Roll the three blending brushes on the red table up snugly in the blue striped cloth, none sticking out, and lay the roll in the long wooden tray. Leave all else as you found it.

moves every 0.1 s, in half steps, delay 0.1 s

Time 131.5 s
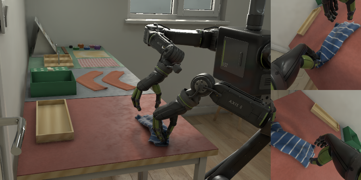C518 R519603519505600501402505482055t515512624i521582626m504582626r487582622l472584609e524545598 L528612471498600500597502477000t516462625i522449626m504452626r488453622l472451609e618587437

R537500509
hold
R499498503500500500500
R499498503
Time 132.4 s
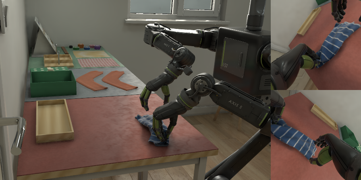C518 R525605520500600500402500483056t515511624i521582626m504582626r487582622l472585609e525545597 L528612471498600500597502477000t516462625i522449626m504452626r488453622l472451609e618587437

R502530503
R501528502 L501498502500502500500
R501526502
L501498502500500500500
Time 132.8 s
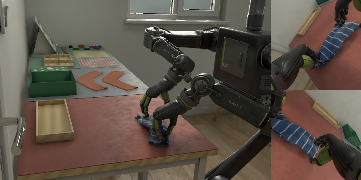C518 R525612521500600500402500483056t515511624i521582626m504582626r487582622l472585609e525550597 L528612471498600500597502476000t516462625i522449626m504452626r488453622l472451609e618587437

R502504503
R502502503
hold
hold
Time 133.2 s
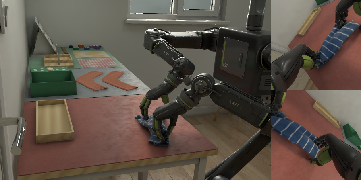C518 R525614521499600500402499483055t515511624i521582626m504582625r487582622l472585609e525551596 L528612471498600500597502476000t516462625i522449626m504452626r488453622l472451609e618587437

Rt500506500i500495500m500495500r500495500l500493500
hold
Ri500495500m500495500r500495499l500494500
Rt500504500i500494500m500495500r500494499l500494500
Rt500504500r500495500l500494500
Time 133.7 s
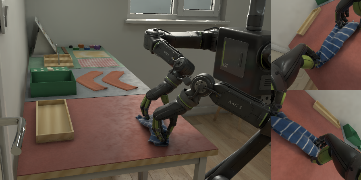C518 R525614521499600500402499483045t515517625i521577626m504577625r487577622l472577609e525551596 L528612471498600500597502476000t516462625i522449626m504452626r488453622l472451609e618587437

Rt500504500i500494500m500496501r500495500l500494500
R502502503501500497500t500504500i500494500m500496501r500495500l500494500
Rt500505500i500494500m500496500r500495500l500495500
Rt500505500i500494500m500495500r500495500l500495500
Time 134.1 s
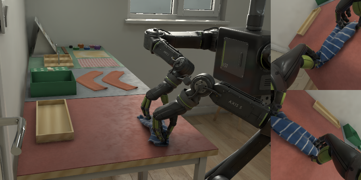C518 R525614521500600500401500483035t515522625i521571626m504571625r487570621l472569609e525551596 L528612471498600500597502476000t516462625i522449626m504452626r488453622l472451609e618587437

Rt500505500i500494500m500495500r500495500l500495500
Rt500505500i500494500r500495500l500495500
Rt500505500i500493500m500495501r500495500l500495500
Rt500505499i500493499m500496500r500495500l500496500
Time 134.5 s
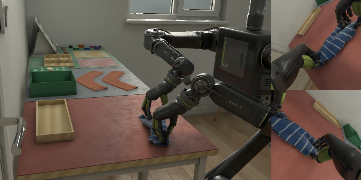C518 R525614521500600500401500483023t515527625i521565626m504566625r487564621l472563609e525551597 L528612471498600500597502476000t516462625i522449626m504452626r488453622l472451609e618587437

Rt500505500i500493500m500495500r500495500l500495500
Rt500505500i500494500m500495500r500495500l500495500
Ri500494500r500495500l501495500
Rt500506500i500492499m500495500r500495500l501495500
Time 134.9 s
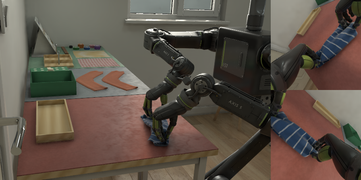C518 R525614521500600500401500483011t515532625i521558626m504559625r487558622l472557609e525551597 L528612471498600500597502476000t516462625i522449626m504452626r488453622l472451609e618587437

Rt500506500i500492499m500495500r500495500l500495500
Rt500507500i500493499m500495500r500495500l500495500
Rt500508499i500493498m500495500r500495500l500496500
Rt500507499m500495500r500495500
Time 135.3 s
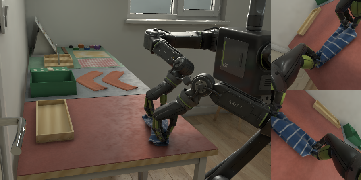C518 R525614521500600500401500483003t515535626i522552626m504554625r487551622l472551609e525551597 L528612471498600500597502476000t516462625i522449626m504452626r488453622l472451609e618587437

Rt500505499i499497499m500495500
Rt500507498i499497499m500499499
Rt500514496i499494498m500498499
Rt501519494i499490497m500497498
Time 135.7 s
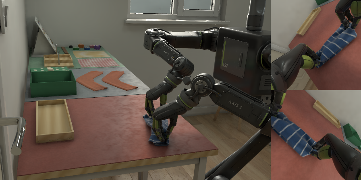C518 R525614521500600500402500483001t515535626i521552626m504552626r487547622l472549609e525551597 L528612471498600500597502476000t516462625i522449626m504452626r488453622l472451609e618587437

Rt501521493i499489496m500495498
Rt501521493
hold
hold
R499488503500496500500 L501484502500496500500
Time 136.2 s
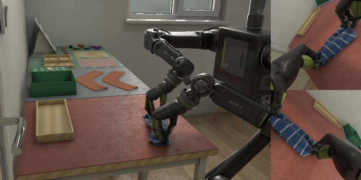C518 R525614521500600500402500483000t516537626i522551626m504552626r487547622l472549609e525551597 L528612471498600500597502476000t516462625i522449626m504452626r488453622l472451609e618587437

R497472502500492500500e499478510 L501472502500490500500
R492462502500490500500i498489496e500470512 L500464500500488500500
R491462500500490500500 L498464501500486500500
R488464500500490500500 L498466501499484498500
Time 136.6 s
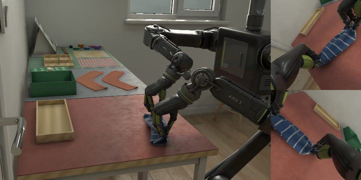C518 R524608521500600500403500477000t516538626i522551626m504551626r487547622l472549609e524547598 L528607471499600500599502483000t516462625i522449626m504452626r488453622l472451609e616586436

R482462496500488500500 L495464498499480498500
R477466497499484498500 L495466498499478498500
R475468496498484501500 L495466498499478498500
R472468495498484501500 L495464498499478498500
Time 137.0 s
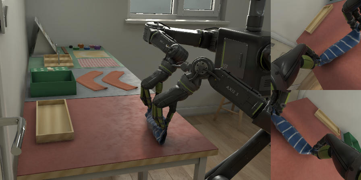C518 R519601519500600500406501467000t515538626i522551626m504551626r487547622l472549609e524543602 L527600470500600500600500498000t516462625i522449626m504452626r488453622l472451609e612584437

R472466495500484500500 L495466498499480498500
R470468496500482500500 L496478500500488500500
R473470497500484500500
R483480498
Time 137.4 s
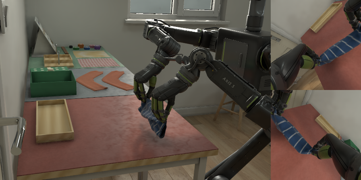C518 R513595518500600501410500456000t515538626i522551626m504551626r487547622l472549609e524541605 L525594470500600500600500510000t516462625i522449626m504452626r488453622l472451609e607582438

hold
R501498502498500501500
hold
R502498503
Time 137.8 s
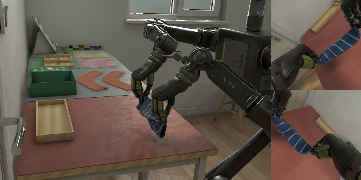C518 R512593517500600500411500453000t515538626i522551626m504551626r487547622l472549609e524540606 L525594470500600500600500510000t516462625i522449626m504452626r488453622l472451609e607582438

hold
hold
hold
hold
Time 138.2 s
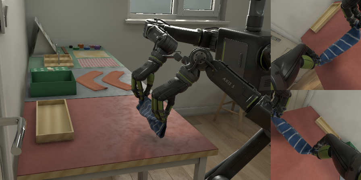C518 R512593518500600500411500454000t515538626i522551626m504551626r487547622l472549609e524540606 L525594470500600500600500510000t516462625i522449626m504452626r488453622l472451609e607582438

hold
hold
hold
hold
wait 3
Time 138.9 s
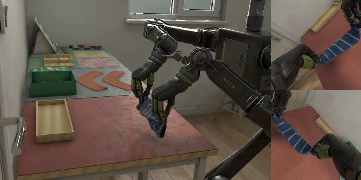C518 R512593518500600500411500454000t515538626i522551626m504551626r487547622l472549609e524540606 L525594470500600500600500510000t516462625i522449626m504452626r488453622l472451609e607582438

hold
hold
hold
hold
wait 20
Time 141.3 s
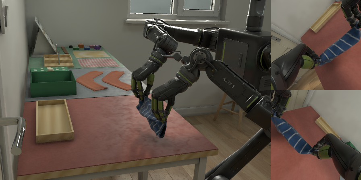C518 R512593518500600500411500454000t515538626i522551626m504551626r487547622l472549609e524540606 L525594470500600500600500510000t516462625i522449626m504452626r488453622l472451609e607582438

hold
hold
hold
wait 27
B502500500
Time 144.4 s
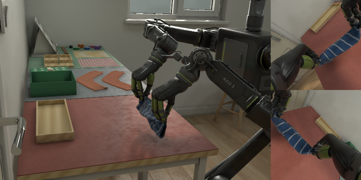C518 R512593518500600500411500454000t515538626i522551626m504551626r487547622l472549609e524540606 L525594470500600500600500510000t516462625i522449626m504452626r488453622l472451609e607582438

B512500500
L501498502 B525500500
B538500500
B545500499
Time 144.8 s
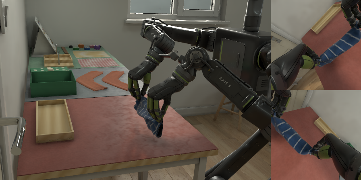C518 R506593516499600500411499454000t515538626i522551626m504551626r487547622l472549609e520540605 L520594468499600500600501510000t516462625i522449626m504452626r488453622l472451609e602582436

B545500499
B538500500
B527500500
B512500500
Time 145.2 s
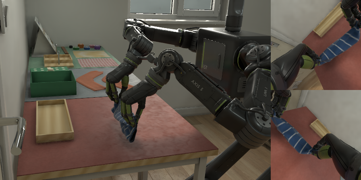C518 R487594510500600500411501454000t515538626i522551626m504551626r487547622l472549609e502540599 L500595462501600500600499510000t516462625i522449626m504452626r488453622l472451609e584582431

hold
hold
hold
hold
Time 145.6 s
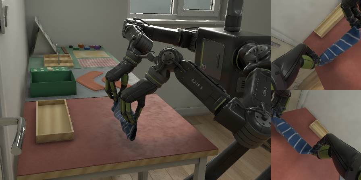C518 R487592510499600500411499454000t515538626i522551626m504551626r487547622l472549609e499540598 L501594462500600500600500510000t516462625i522449626m504452626r488453622l472451609e582582430

hold
hold
hold
hold
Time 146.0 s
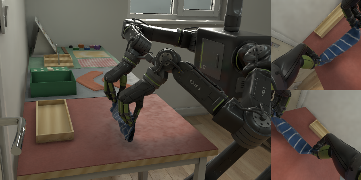C518 R486593510500600500411500454000t515538626i522551626m504551626r487547622l472549609e499540598 L500595462500600500600500510000t516462625i522449626m504452626r488453622l472451609e581582430

hold
hold
hold
hold
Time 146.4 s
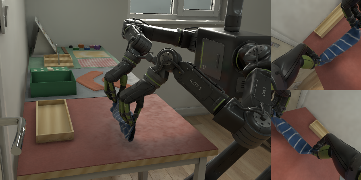C518 R486593510500600500411500454000t515538626i522551626m504551626r487547622l472549609e499540598 L500594462500600500600500510000t516462625i522449626m504452626r488453622l472451609e581582430

hold
hold
hold
hold
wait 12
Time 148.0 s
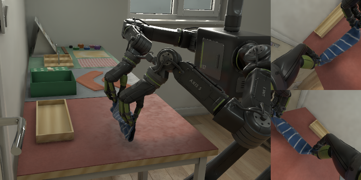C518 R486593510500600500411500454000t515538626i522551626m504551626r487547622l472549609e499540598 L500594462500600500600500510000t516462625i522449626m504452626r488453622l472451609e581582430

hold
hold
hold
hold
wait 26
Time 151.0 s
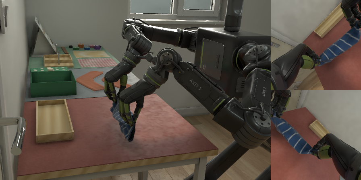C518 R486593510500600500411500454000t515538626i522551626m504551626r487547622l472549609e499540598 L500594462500600500600500510000t516462625i522449626m504452626r488453622l472451609e581582430

hold
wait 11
R462496519497500504500 L462494519498500505500
R426494535494500510500 L426492535500500512500
R406494546493500513500 L408490545499500514500
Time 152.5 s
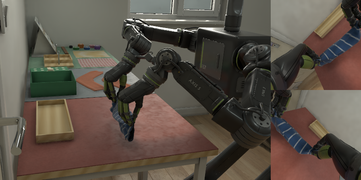C518 R484593511499600500411499454000t515538626i522551626m504551626r487547622l472549609e499541600 L497594463498600500600502510000t516462625i522449626m504452626r488453622l472451609e579583431

R408492545493500513500 L410490544497500515500
R412490543493500513500e503506542 L413490542497500515500
R413490542493500513500e504508539 L415490541497500515500
R412490540493500513500e503510530 L412490540499500514500
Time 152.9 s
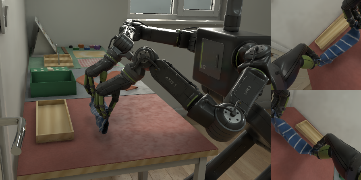C518 R463592520490599495412489454000t515538626i522551626m504551626r487547622l472549609e499543610 L477593472489599499599511509000t516462625i522449626m504452626r488453622l472451609e565583441

R411492541493500513500e503510526 L411490541499498514500
R411492541493500513500 L412490540497498515500
R414494539493500513500 L413492537498500517500
R423502527492500511500 L421500526499500514500
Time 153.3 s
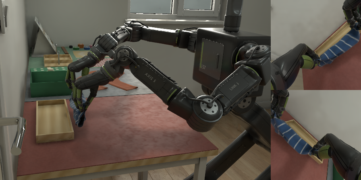C518 R443590528481598490413479455000t515538626i522551626m504551626r487547622l472549609e500545616 L457591480479598498597521510000t516461625i522449626m504452626r488453622l472451609e552581452

R432508513494500510500 L431508511498500513500
R439516498496500509500 L439516498500500512500
R446520489496500509500e494518464 L445522487499500510500
R453518485496500509500 L452520483499500510500
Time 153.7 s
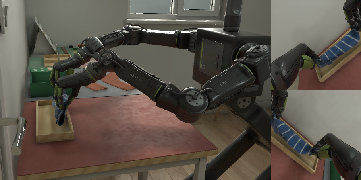C518 R426593531474596486415471456000t515538626i522551626m504551626r487547622l472549609e499549615 L441593483471596497595529509000t516461625i522449626m504452626r488453622l472451609e545579461

R457514485497500506500 L456514483500498509500
R460512486497500506500 L459510484499498507500
R465508487497500506500 L464508488499500507500
R487510493499500503500 L485512494
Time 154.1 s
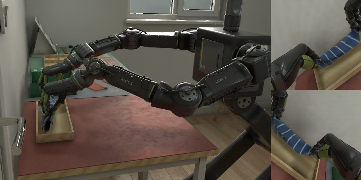C518 R415597528470594484417466456000t515538626i522551626m504551626r487547622l472549609e498553606 L430598480467594496594534510000t515461625i522449626m504452626r488453622l472451609e541577467

R510514501 L509514500500500500500
R525516507503500496500 L525514504500500496500
R528514509503500494500 L529514507501500493500
R527514508503500494500 L527516508501500493500
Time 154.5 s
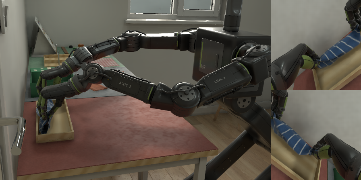C518 R415600528470594484417466456000t515538626i522551626m504551626r487547622l472549609e498555606 L430601480467594496594534509000t515461625i522449626m504452626r488453622l472451609e542578467

R524518505503500494500 L525520507501500493500
R518522504503500494500 L518524504502500492500
R513524502505500493500 L511524503502500492500
R507516501503500494500e501498490 L505516502
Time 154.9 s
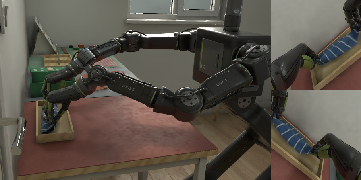C518 R420604529475596486415471455000t515538626i522551626m504551626r487547622l472549609e499556608 L434606481472596497595528509000t515461625i522449626m504452626r488453622l472451609e544581466

R504504500 L503502501499500498500
L504496500
hold
hold
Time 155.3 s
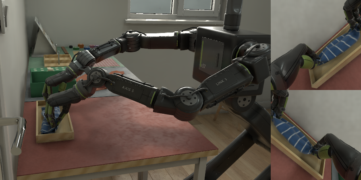C518 R421607529477597488414474455000t515538626i522551626m504551626r487547622l472549609e499555607 L435608482474597497596526509000t515461625i522449626m504452626r488453622l472451609e544581467

hold
hold
R503496498 L502496499
hold
hold
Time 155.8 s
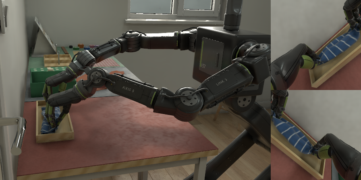C518 R421607529477597488414474455000t515538626i522551626m504551626r487547622l472549609e499555607 L435608482474597497596526509000t515461625i522449626m504452626r488453622l472451609e544581467

R503496498
hold
hold
R503498501
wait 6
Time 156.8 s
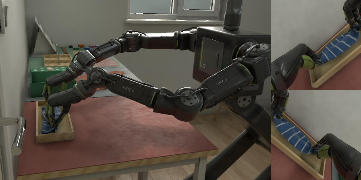C518 R421607529477597488414474455000t515538626i522551626m504551626r487547622l472549609e499555607 L435608481474597497596526509000t515461625i522449626m504452626r488453622l472451609e544581467

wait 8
Rt501515495i499493498m500499499r500503500l499503501 Lt501487495i498506498m500501498r499497500l500497500
Rt500502498i500506501m500507500r500508500l499510501 Lt500499498i499495500m499491500r499490500l499491501
Rt500492499i499511500m500512500r499517500l499517501 Lt500509499i499493499m500485500r500487500l499485500
Rt500489499i499514500m500513500r500513500l500516500 Lt499512500i500486500m500488500r500486500l500485500
Rt500489500i499512499r501509500l501509499 Li500488500m500489500r501489500
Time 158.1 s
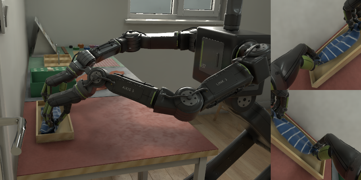C518 R421607529477597488414474455009t515535624i521557627m504560625r487559622l471562610e499555607 L435608481474597497596526509007t515465624i521444625m504441626r487442622l471440610e544581467

Rt500495500i500506499r501505500l501504499 Lt500505500i500493500m500495500l501494499
Rm500501500r500503500 Lm500497500
hold
hold
